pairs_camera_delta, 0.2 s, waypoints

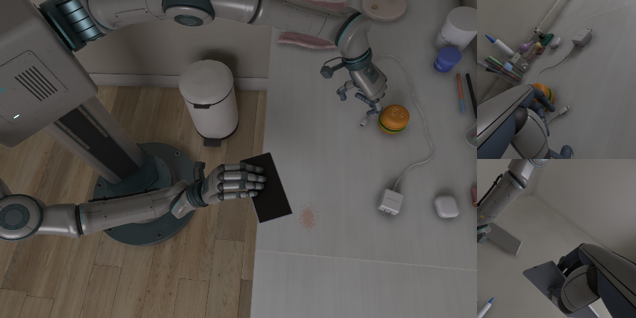R 42 37 686, 100 -4 -7, -8 -40 -91, 3, tips 15 40 121, 24 57 120, 3 59 125, -13 60 120, -27 59 108. L 309 -139 835, -2 34 94, -81 -55 19, 37, tips 15 -9 115, 15 -86 115, 6 -36 87, -9 -31 78, -19 -33 71. Camera 766, -8 -41 -91

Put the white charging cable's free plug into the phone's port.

R: position x=+0 y=+0 z=-1 rotation rx=-0.1 ry=+0.0 rz=+0.0 grip=-3 thumb thumb_x=+3 thumb_y=+29 thumb_z=-16 index index_x=-3 index_y=-14 index_z=-6 middle middle_x=+0 middle_y=-4 middle_z=-2 ring ring_x=+0 ring_y=-1 ring_z=+0 little little_x=+0 little_y=+0 little_z=+0 | L: position x=+3 y=+4 z=+3 rotation rx=-1.0 ry=+2.1 rz=+2.3 grip=+1 thumb thumb_x=+1 thumb_y=+0 thumb_z=+0 index index_x=+0 index_y=+0 index_z=+0 middle middle_x=+1 middle_y=+0 middle_z=+0 ring ring_x=+0 ring_y=+0 ring_z=-1 little little_x=+1 little_y=+0 little_z=+0
